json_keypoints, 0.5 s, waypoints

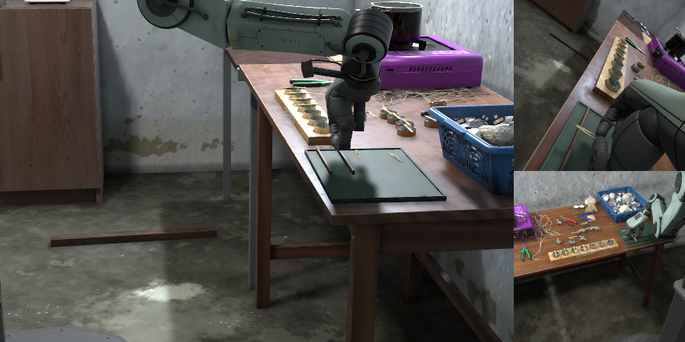R 584 -141 26, 0 0 -100, 15 99 0, 0, tips 22 46 129, 25 65 131, 8 52 85, -13 49 77. Camera 128 -1586 480, 19 93 -31, 98 -20 1
{"arm": {"points": [584.0, -140.8, 145.7, 582.5, -150.7, 25.7, 585.4, -130.9, 25.7], "thumb": [21.9, 45.9, 128.6], "index": [24.8, 64.9, 131.2], "middle": [8.3, 52.3, 85.1], "ring": [-13.4, 49.1, 76.5]}}

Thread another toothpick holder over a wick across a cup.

{"arm": {"points": [588.3, -121.4, 175.7, 586.5, -131.1, 55.7, 589.4, -111.3, 55.7], "thumb": [22.1, 47.9, 127.7], "index": [24.8, 64.4, 130.5], "middle": [8.2, 52.2, 85.6], "ring": [-13.3, 49.1, 76.4]}}
